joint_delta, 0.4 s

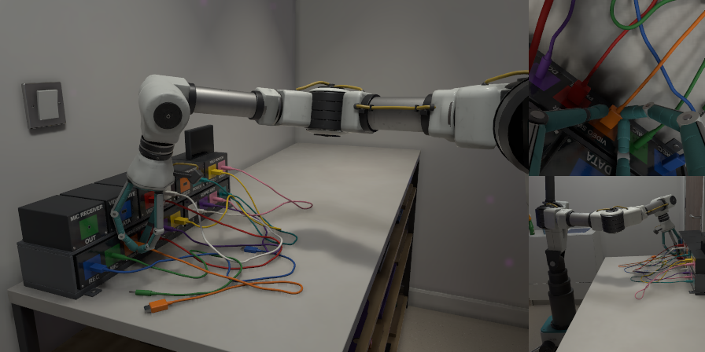R joints 94 27 -79 74 -112 87 130, 735 -86 50, 33 -5 -94, -9 99 -8, 14, tips 0 -18 199, 11 5 197, 0 10 197. Torso joints 247. Base. Camera 199 549 393, 37 -89 -25, -93 -38 -1

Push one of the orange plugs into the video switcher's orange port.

R507510504527503512515504t500497499i503502500m498501500 B500500500
